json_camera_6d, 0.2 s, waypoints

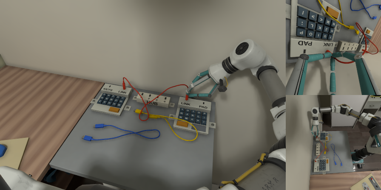R 201 -10 896, -54 45 71, -67 -74 -4, 5, tips 0 -13 199, 6 -2 195, -8 2 197. Base. Camera 673, -2 -75 -67
{"arm": {"position": [0.201, -0.010, 0.896], "rotation": [-0.507, 0.499, -0.703, -0.670, -0.741, -0.043], "gripper": 0.005, "thumb": [0.000, -0.013, 0.199], "index": [0.006, -0.002, 0.195], "middle": [-0.008, 0.002, 0.197]}, "base": [0.000, 0.000, 0.000]}

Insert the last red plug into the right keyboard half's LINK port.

{"arm": {"position": [0.203, 0.001, 0.904], "rotation": [-0.507, 0.498, -0.704, -0.671, -0.740, -0.041], "gripper": 0.008, "thumb": [0.000, -0.012, 0.199], "index": [-0.011, -0.004, 0.189], "middle": [0.007, -0.003, 0.191]}, "base": [0.000, 0.000, 0.000]}
